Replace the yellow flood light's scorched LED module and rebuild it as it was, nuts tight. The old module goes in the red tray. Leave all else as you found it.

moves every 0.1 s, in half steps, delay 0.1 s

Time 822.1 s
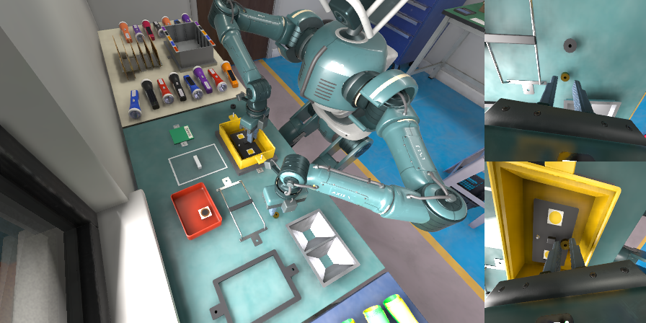C553 R519666400500600499569500572017e490584463 L535666326500600500597500525030e607611303

R500498500502504501500
R500498500
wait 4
R500496500
hold
hold
R500496500500500500510
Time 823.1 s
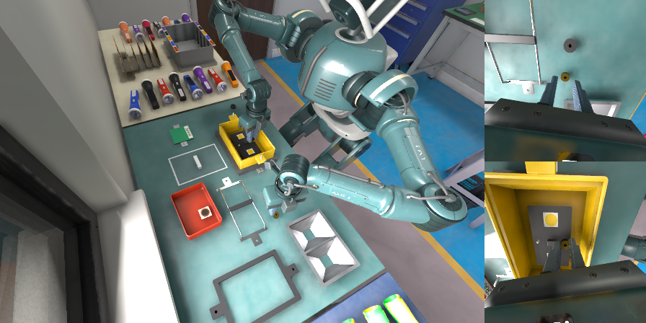C553 R519666400500600500576500565017e490583463 L535666326500600500597500525030e607611303

R500496500500500500509
hold
hold
R499500502502476501500
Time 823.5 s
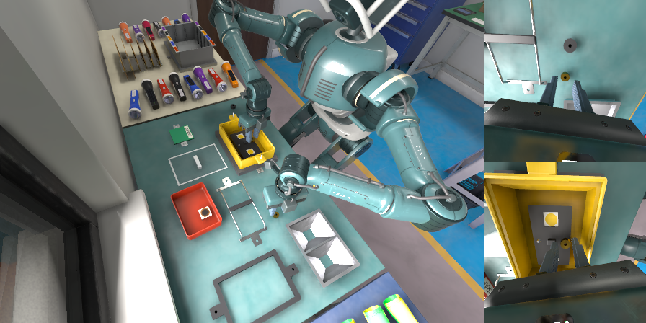C553 R519665400500600500576500565026e490583463 L535666326500600500597500525030e607611303

R499500502502434501500
R500500500500406500500
R501500498501396498500e496510503
R500500500501394498500
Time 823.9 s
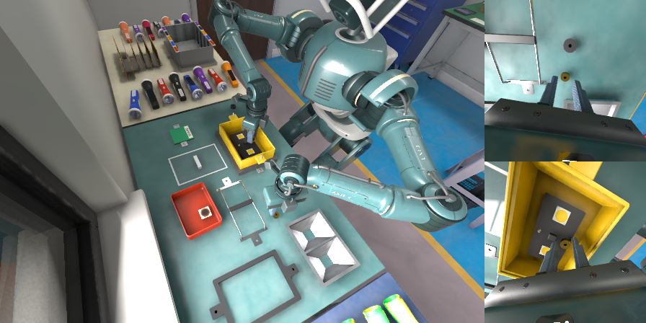C553 R519665400500600500535500594026e489585463 L535666326500600500597500525030e607611303

R500500500500394500500
R502500501500394500500
R502500501502394501500
R500500500502394501500
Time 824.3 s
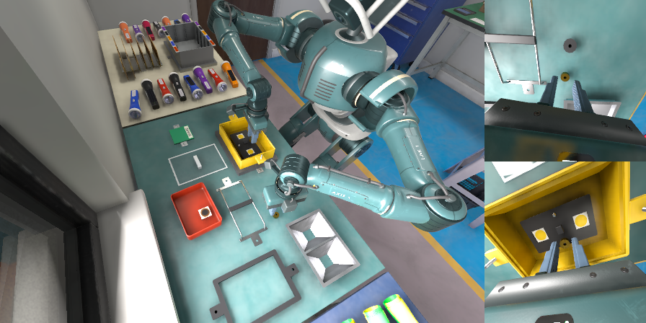C553 R519665400500600500459500591026e489588464 L535666326500600500597500525030e607611303

R500500500501394498500
R500500500501394498500e496510503
R498500499500394500500
R500500500500394500500
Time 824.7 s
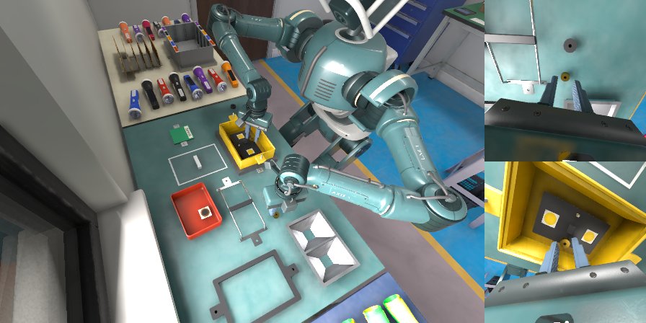C553 R519665400500600500406500535026e488591464 L535666326500600500597500525030e607611303

R500500500501394498500
R500500500501394498500
R500500500500394500500e500504500
R502500501500394500500
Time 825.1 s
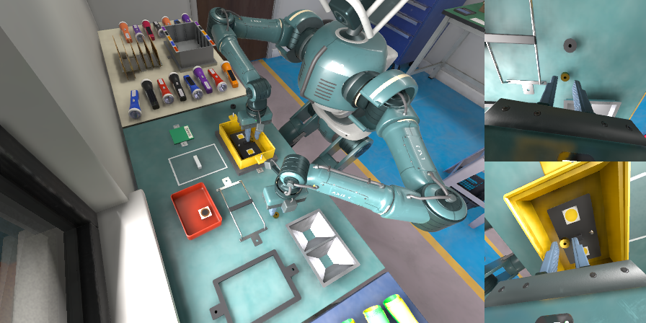C553 R519665400500600500409500458026e487593465 L535666326500600500597500525030e607611303

R500500500500394500500
R500500500500394500500
R500500500503394499500
R500500500503394499500
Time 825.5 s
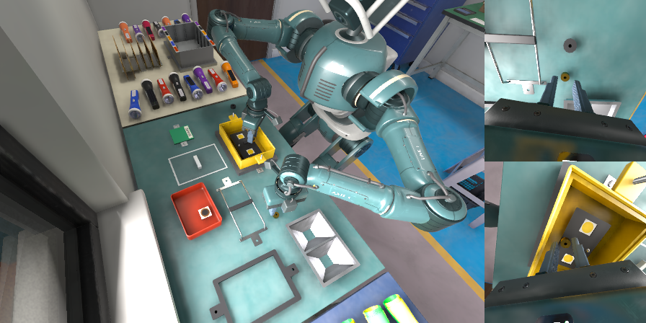C553 R519665400500600499466500406026e487595465 L535666326500600500597500525030e607611303

R501500498500394500500e500500500
R500500500500394500500
R500500500500394500500
R500500500501396498500
